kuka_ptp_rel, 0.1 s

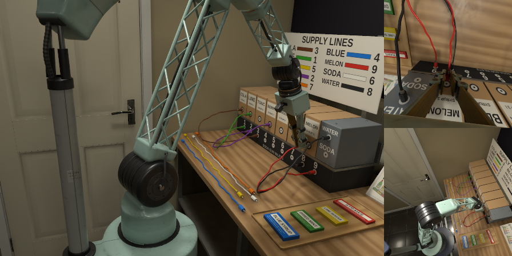R joints 72 20 117 -15 25 31, 223 -705 169, 0 -35 -94, 100 0 0, 15. Torso joints 24. Base. Camera -791 156 638, 89 -32 -32, -33 -94 2

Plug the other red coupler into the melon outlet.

PTP_REL {A1 0.11, A2 0.33, A3 -0.56, A4 0.23, A5 0.23, A6 -0.34}
GRIP(0.0)
